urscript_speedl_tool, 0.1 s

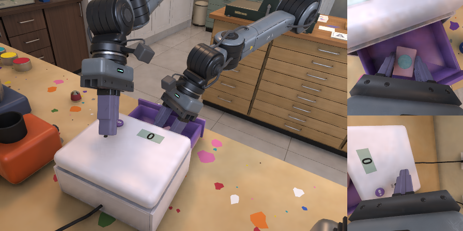R -102 302 352, 3 80 -60, -45 -53 -72, 0. L 1 415 476, -43 85 -29, -56 0 83, 49. Camera 454, 4 60 80, 100 -7 0

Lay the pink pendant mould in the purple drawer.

speedl(in_tool([0.000, 0.000, 0.000, 0.00, 0.00, 0.00]), a=5) # right
rq_move(255) # right
speedl(in_tool([0.000, 0.000, 0.000, 0.00, 0.00, 0.00]), a=5) # left
rq_move(82) # left
